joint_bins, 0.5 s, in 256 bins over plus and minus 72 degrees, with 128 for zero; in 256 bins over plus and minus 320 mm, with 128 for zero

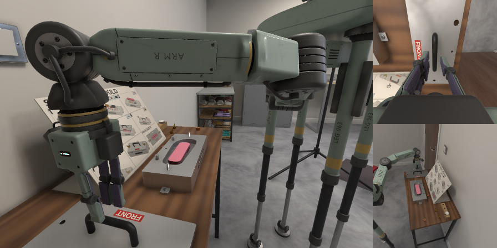R joints -41 106 97 59 73 93 24, 862 126 892, 0 0 -100, 66 75 0, 26. Torso joints 594. Base. Camera 826 409 1109, -40 -87 -29, -90 43 -4

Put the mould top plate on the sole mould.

128 126 129 129 129 126 127 55 128 128 128 128
